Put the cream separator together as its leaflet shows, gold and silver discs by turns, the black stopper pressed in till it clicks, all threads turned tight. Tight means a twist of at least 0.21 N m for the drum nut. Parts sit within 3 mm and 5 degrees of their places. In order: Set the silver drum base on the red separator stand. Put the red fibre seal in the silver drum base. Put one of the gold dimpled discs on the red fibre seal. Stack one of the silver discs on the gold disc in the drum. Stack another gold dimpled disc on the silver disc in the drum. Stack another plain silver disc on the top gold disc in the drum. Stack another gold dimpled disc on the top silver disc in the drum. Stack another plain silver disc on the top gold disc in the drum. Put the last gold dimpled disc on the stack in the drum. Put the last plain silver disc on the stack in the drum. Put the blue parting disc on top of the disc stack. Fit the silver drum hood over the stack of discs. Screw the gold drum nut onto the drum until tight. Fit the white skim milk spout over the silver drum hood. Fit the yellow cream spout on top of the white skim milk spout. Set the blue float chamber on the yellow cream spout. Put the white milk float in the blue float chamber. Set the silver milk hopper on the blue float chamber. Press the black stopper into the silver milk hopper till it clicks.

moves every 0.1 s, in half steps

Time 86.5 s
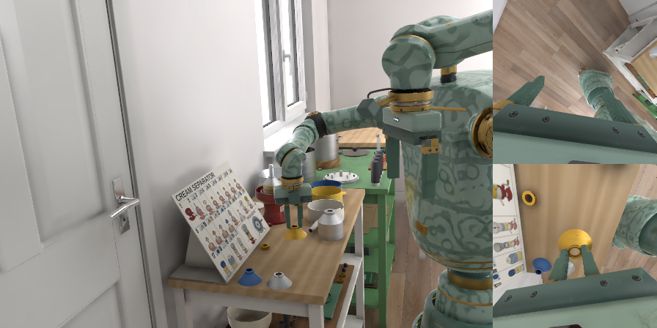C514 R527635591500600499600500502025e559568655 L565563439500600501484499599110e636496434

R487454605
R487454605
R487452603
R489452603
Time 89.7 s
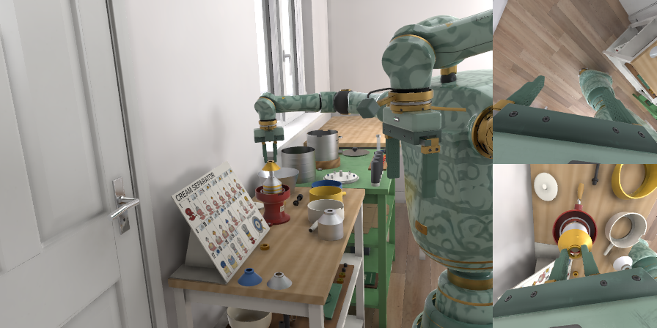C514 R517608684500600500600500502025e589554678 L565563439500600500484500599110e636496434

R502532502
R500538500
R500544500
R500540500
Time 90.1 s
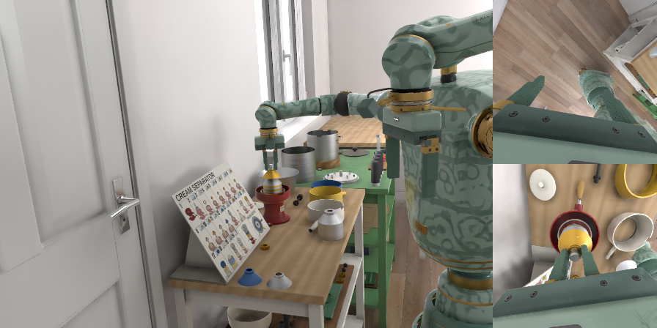C514 R517616685500600500600500502025e588556678 L565563439500600500484500599110e636496434

R502530500
R502516500
hold
hold
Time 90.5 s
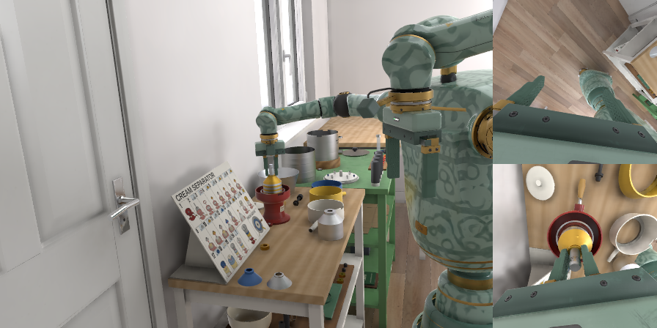C514 R517620685500600500600500502025e588557678 L565563439500600500484500599110e636496434

hold
R500500500500500500517
hold
hold
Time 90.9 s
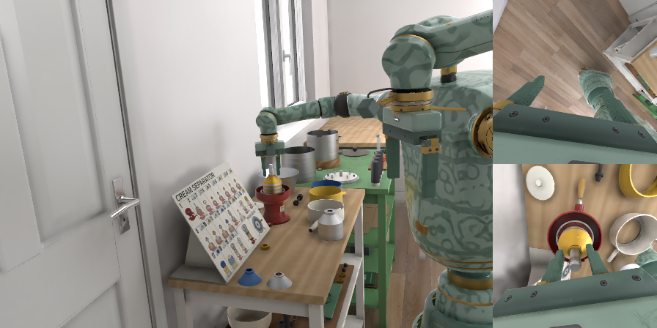C514 R517620685500600500600500502042e588557678 L565563439500600500484500599110e636496434

hold
R502490500
R502476500
R500456500
R500436498
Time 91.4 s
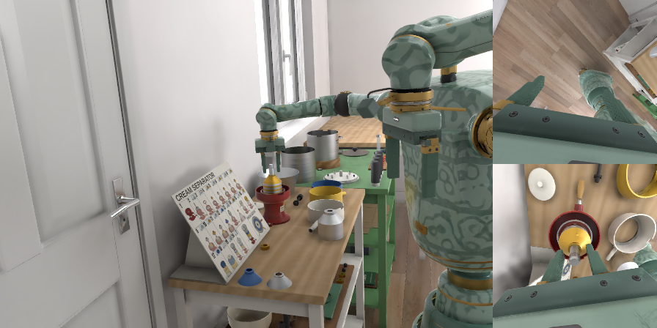C514 R517615685500600500600500502042e589556678 L565563439500600500484500599110e636496434

R501436494
R499454488
R499480470
R498504445
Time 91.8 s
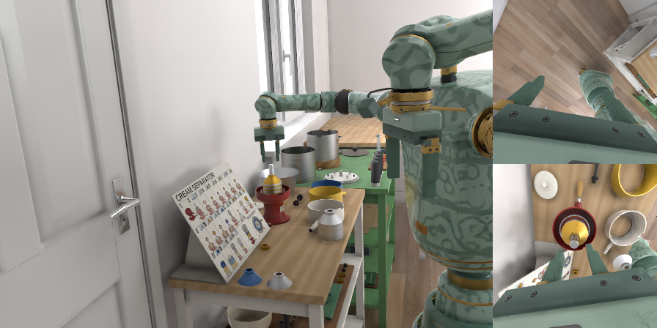C514 R517606683500600500600500502042e589554678 L565563439500600500484500599110e636496434

R498520425
R498530407
R498534399
R499534397e475502489
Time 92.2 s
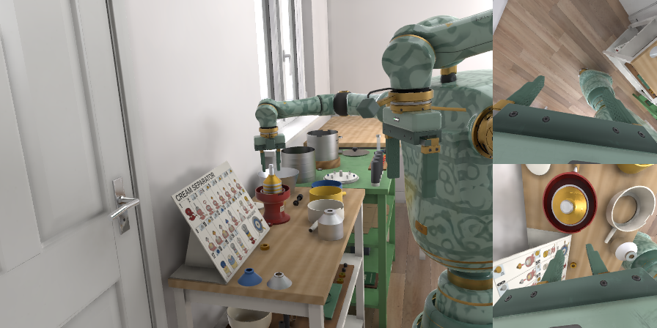C514 R516612663500600500600500502042e587556677 L565563439500600500484500599110e636496434

R499534397
R497532397
R497536397
R497534397
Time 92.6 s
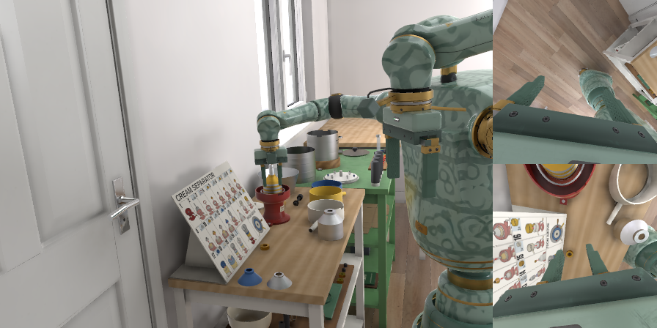C514 R515619641500600500600500502042e579558673 L565563439500600500484500599110e636496434

R499534397
R499534397
R497534397
R497534397
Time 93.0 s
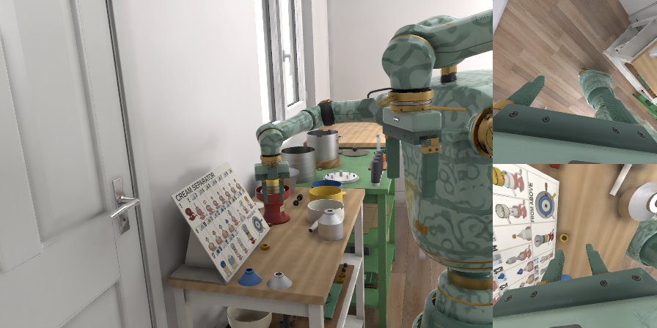C514 R514626621500600500600500502042e568562665 L565563439500600500484500599110e636496434

R497534397
R497534397500498502500
R496532399
R499532397
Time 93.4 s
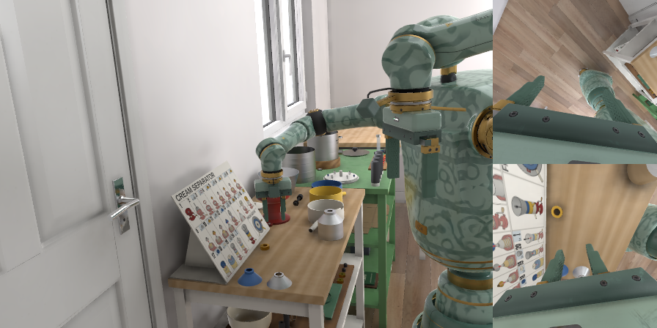C514 R513634597500600501600500503042e557568652 L565563439500600500484500599110e636496434

R499534397
R497534397
R497534397
R496534399
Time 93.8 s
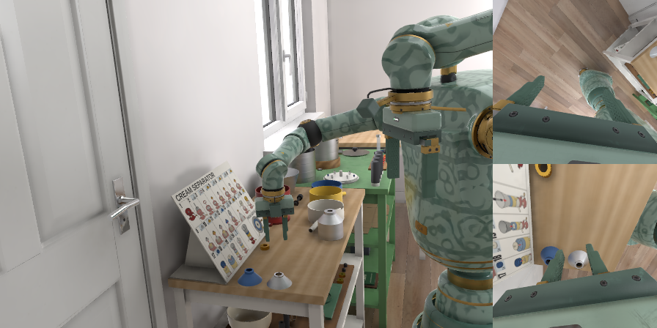C514 R512642574500600501600500503042e548574635 L565563439500600500484500599110e636496434

R498532405
R499530415
R498528439
R497528470
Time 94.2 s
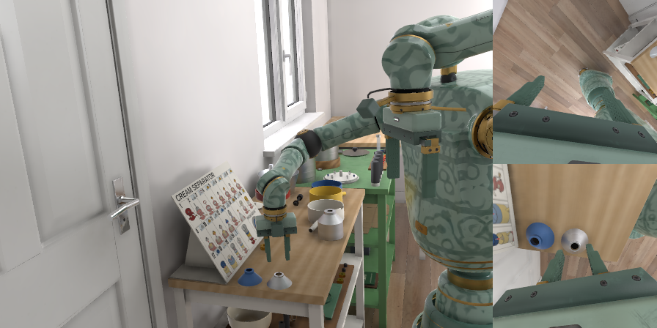C514 R512648558500600501600500503042e545579619 L565563439500600500484500599110e636496434

R499522492
R500510500
hold
hold
hold
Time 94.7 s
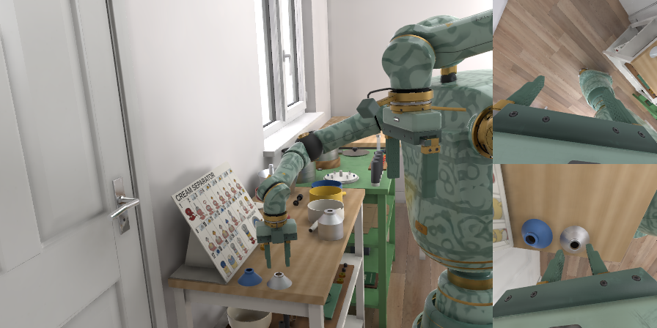C514 R511652556500600500600500503042e545581617 L565563439500600500484500599110e636496434

hold
R500500502
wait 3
R502512500
R502526500
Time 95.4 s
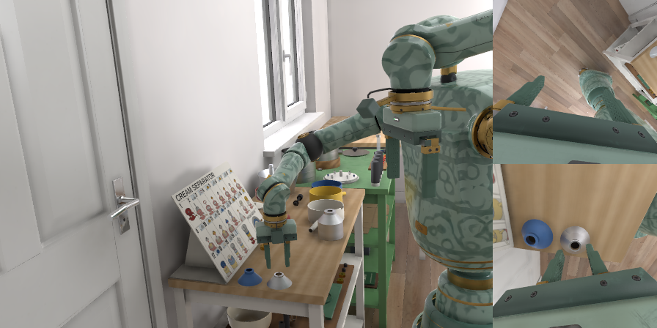C514 R511652556500600500600500503042e545581617 L565563439500600501484500599110e636496434

R500532500
R500530500
R502518500
R502506500
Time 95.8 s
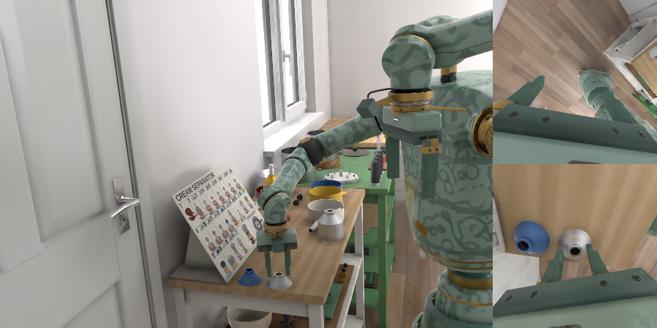C514 R511659556500600500600500503042e546584615 L565563439500600500484500599110e636496434

hold
R500500500500500500460
R500500500500500500460
R502498500500500500464
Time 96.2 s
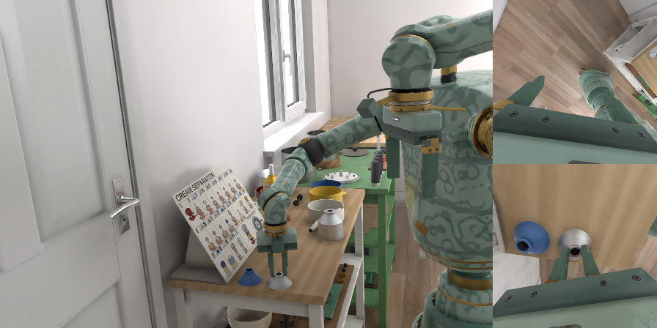C514 R511659556500600500600500503025e546584615 L565563439500600500484500599110e636496434

hold
R500496502
R500484504
R501470512
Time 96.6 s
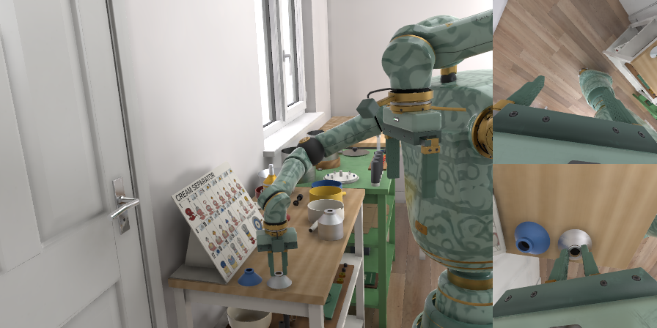C514 R511658556500600500600500503025e546584616 L565563439501600501484500599110e636496434

R502460542
R503456573
R504454593
R506450601
